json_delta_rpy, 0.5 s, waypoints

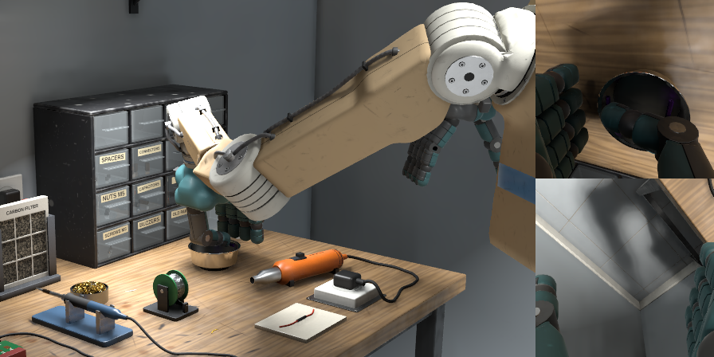R 644 3 170, 0 0 -100, 0 100 0, 156, tips 0 -96 181, 43 93 184, 14 93 184, -14 93 184, -43 93 184. L 595 495 41, 22 -22 -95, -64 70 -31, 23, tips 0 -12 167, 43 -60 184, 14 -60 184, -14 -60 184, -43 -60 184. Camera -1039 670 556, 96 -16 -23, -16 -99 2

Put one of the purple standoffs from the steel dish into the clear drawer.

{"right": {"position": {"x": -0.1, "y": 0.1, "z": 0.2}}, "left": {"position": {"x": 3.2, "y": -4.3, "z": 3.7}, "thumb": {"thumb_x": 0.0, "thumb_y": -0.4, "thumb_z": -0.5}, "index": {"index_x": 0.0, "index_y": -0.8, "index_z": 0.0}, "middle": {"middle_x": 0.0, "middle_y": -0.8, "middle_z": 0.0}, "ring": {"ring_x": 0.0, "ring_y": -0.8, "ring_z": 0.0}, "little": {"little_x": 0.0, "little_y": -0.8, "little_z": 0.0}}}
